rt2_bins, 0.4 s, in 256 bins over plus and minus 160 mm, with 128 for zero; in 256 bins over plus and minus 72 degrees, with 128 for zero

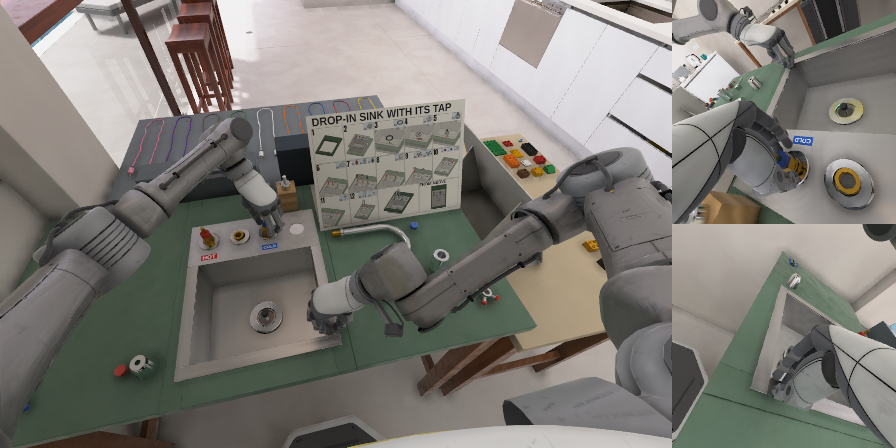R 366 -57 870, 0 0 -100, 21 98 0, 5, tips 17 40 134, 26 61 136, 7 61 135, -11 44 71. L 658 63 891, 1 0 -100, 75 66 1, 33, tips 14 -26 134, 26 -75 136, 7 -75 135, -11 -44 71. Base. Head -12 50. Camera 131 -17 1496, 63 -13 -77, -21 -98 0

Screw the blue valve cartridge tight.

0 128 128 128 128 128 128 238 128 128 128 128 128 128 128 128 128 128 128 128 128 127 130 144 113 188 172 128 128 128 128 128 128 128 128 128 128 128 128 128 128 128 128 128
